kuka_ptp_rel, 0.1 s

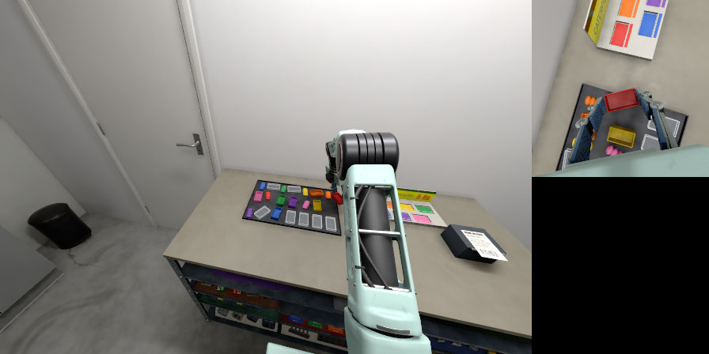R joints -6 50 -10 70 -12 51 68, 694 -81 86, 17 -29 -94, -87 -49 0, 67. Torso joints 365. Base. Camera 6 152 666, 79 15 -60, 18 -98 0

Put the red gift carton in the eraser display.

PTP_REL {A1 4.58, A2 -0.14, A3 3.17, A4 -0.02, A5 -0.32, A6 -2.41, A7 -9.96}
GRIP(66.1)
